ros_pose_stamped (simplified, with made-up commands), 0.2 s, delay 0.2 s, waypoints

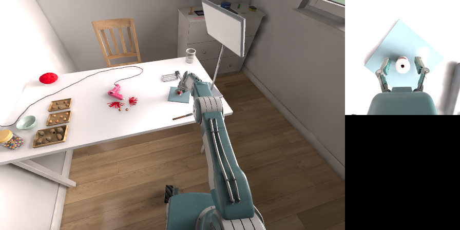R 788 193 775, 39 31 -87, 63 -77 1, 52. Base. Head 6 52. Camera 18 163 1476, 62 6 -79, 10 -100 0
pose: {position: {x: 0.7878, y: 0.1931, z: 0.7747}, orientation: {x: -0.909, y: -0.327, z: -0.244, w: 0.080}}
gripper: {position: 0.0516}
base: {forward: 0.0000, left: 0.0000, turn_left: 0.000}
head: {pan: 0.098, tilt: 0.901}

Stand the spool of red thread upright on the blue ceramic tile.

pose: {position: {x: 0.7776, y: 0.1848, z: 0.7958}, orientation: {x: -0.911, y: -0.325, z: -0.239, w: 0.083}}
base: {forward: -0.0005, left: -0.0002, turn_left: 0.000}
head: {pan: 0.108, tilt: 0.901}
